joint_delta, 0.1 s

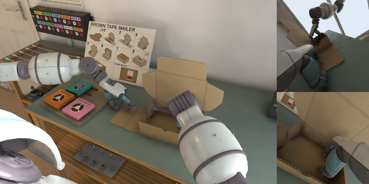R joints 66 58 -47 119 40 -70 46, 690 -260 23, 1 0 -100, 99 11 1, 24, tips 19 27 152, 22 89 154, 9 54 91. L joints 88 46 -73 100 104 -47 -49, 682 46 7, 3 -25 -97, -9 96 -25, 20, tips 23 -29 135, 26 -84 135, 8 -54 93. Torso joints 405. Base. Camera 56 -500 710, 66 47 -59, 54 -84 -6

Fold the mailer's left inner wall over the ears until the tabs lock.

R493498496494495509500502t503499501i500502500m500500500 L484501518498534513468485t501493498i500500500m500500501 B500500500
